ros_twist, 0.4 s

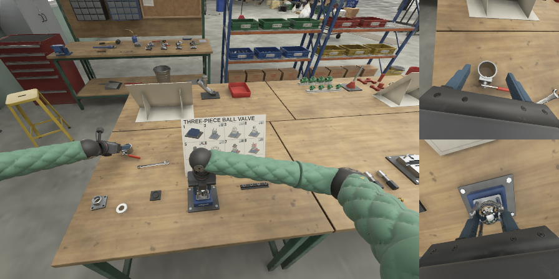R 567 35 71, 0 0 -100, 11 -99 0, 46. L 842 491 82, 75 -20 -63, -26 -97 0, 80. Base. Head 0 42. Camera 147 5 764, 74 0 -68, 0 -100 0

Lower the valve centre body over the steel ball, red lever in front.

right_twist: {linear: {x: 0.000, y: 0.000, z: 0.017}, angular: {x: 0.00, y: 0.00, z: 0.00}}
right_gripper: {position: 0.046}
left_twist: {linear: {x: 0.011, y: -0.002, z: -0.017}, angular: {x: 0.00, y: 0.00, z: 0.02}}
left_gripper: {position: 0.080}
cmd_vel: {linear: {x: 0.000, y: 0.000}, angular: {z: 0.000}}
head: {pan: 0.00, tilt: 0.00}
